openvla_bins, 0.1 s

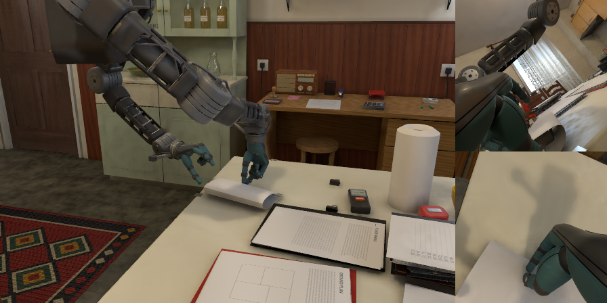R 60 97 1310, -37 91 -17, 54 36 76, 0, tips 15 38 122, 16 56 124, 6 44 69, -10 40 60. L -72 64 1287, 58 75 -32, -45 62 65, 58, tips 16 3 124, 15 -96 125, 6 -44 74, -10 -40 66. Base. Camera 539, -1 -95 -32

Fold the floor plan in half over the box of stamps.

127 128 128 124 127 131 9 128 123 129 127 133 130 128 127 130 128 128 130 128 128 128 128 128 128 153 128 128 128 128 128 128 128 128 128 128 128 128 128 128 128
